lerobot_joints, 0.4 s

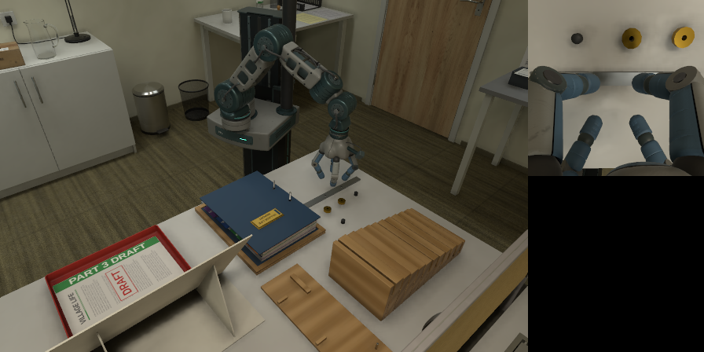R joints -31 -55 31 97 0 53 154, 226 496 819, 0 -1 -100, 38 -93 1, 57, tips 0 -38 157, 38 0 157, 0 38 158, -38 0 157. Torso joints 509. Base. Camera 1258 833 1597, -69 -41 -59, -51 86 -1
{"j1.pos": -31.0, "j2.pos": -55.5, "j3.pos": 30.6, "j4.pos": 97.2, "j5.pos": -0.3, "j6.pos": 52.7, "j7.pos": 154.5, "grip.pos": 35, "thumb_x.pos": 0.0, "thumb_y.pos": -37.9, "thumb_z.pos": 157.4, "index_x.pos": 38.2, "index_y.pos": 0.0, "index_z.pos": 157.4, "middle_x.pos": 0.0, "middle_y.pos": 37.7, "middle_z.pos": 157.6, "ring_x.pos": -38.3, "ring_y.pos": 0.0, "ring_z.pos": 157.2, "t1.pos": 509.4, "forward.pos": 0.0, "left.pos": 0.0, "turn_left.pos": 0.0}

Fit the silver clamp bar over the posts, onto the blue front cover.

{"j1.pos": -31.6, "j2.pos": -54.8, "j3.pos": 36.6, "j4.pos": 97.3, "j5.pos": 0.1, "j6.pos": 46.0, "j7.pos": 154.6, "grip.pos": 35, "thumb_x.pos": 0.0, "thumb_y.pos": -37.7, "thumb_z.pos": 157.3, "index_x.pos": 38.3, "index_y.pos": 0.0, "index_z.pos": 157.3, "middle_x.pos": 0.0, "middle_y.pos": 37.6, "middle_z.pos": 157.5, "ring_x.pos": -38.4, "ring_y.pos": 0.0, "ring_z.pos": 157.2, "t1.pos": 509.4, "forward.pos": 0.0, "left.pos": 0.0, "turn_left.pos": 0.0}
